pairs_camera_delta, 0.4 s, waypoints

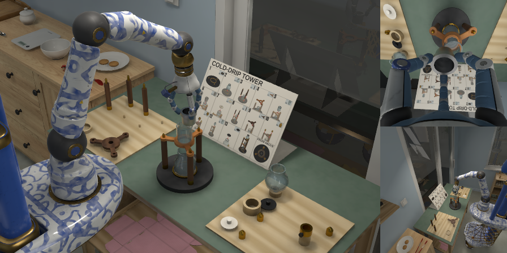R -5 -52 1760, 9 81 58, -27 -54 80, 49, tips 0 -31 146, 29 16 146, -28 17 146. Base. Camera 1256, -1 -82 -57

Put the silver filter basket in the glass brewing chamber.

position x=-16 y=+0 z=+19 rotation rx=+0.0 ry=-0.3 rz=+0.4 grip=-15 thumb thumb_x=+0 thumb_y=+20 thumb_z=-8 index index_x=-28 index_y=-15 index_z=-13 middle middle_x=+26 middle_y=-15 middle_z=-13 | base forward=+0 left=+0 turn_left=+0.0
